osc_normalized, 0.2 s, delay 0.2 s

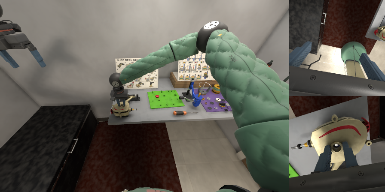R 643 127 900, 0 1 -100, 5 100 1, 27. L 603 499 1233, 0 0 -100, 0 -100 0, 110. Base. Head -4 41. Camera 128 -2 1426, 75 -5 -66, -7 -100 0

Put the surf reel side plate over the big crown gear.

[0.003, -0.002, -0.035, 0.000, 0.000, 0.000, 0.99, 0.000, 0.000, 0.000, 0.000, 0.000, 0.000, -1.00, 0.000, 0.000, 0.000, 0.000, 0.000]
